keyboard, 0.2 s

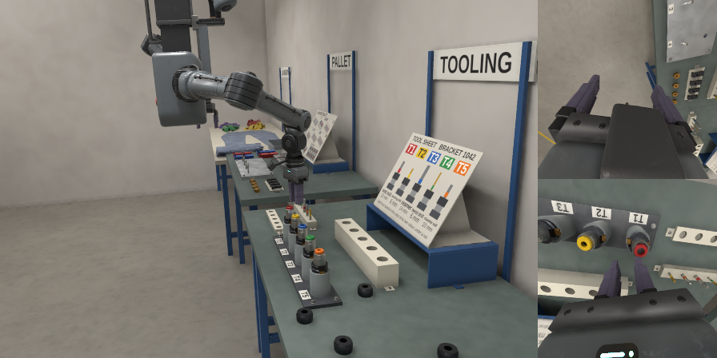R 74 452 1465, 0 100 0, -45 0 89, 27. L -352 281 2351, 0 100 0, 97 0 -26, 94. Base. Camera 1446, -1 25 97, 100 5 0

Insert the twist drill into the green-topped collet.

R> d5 f2 w45 q4
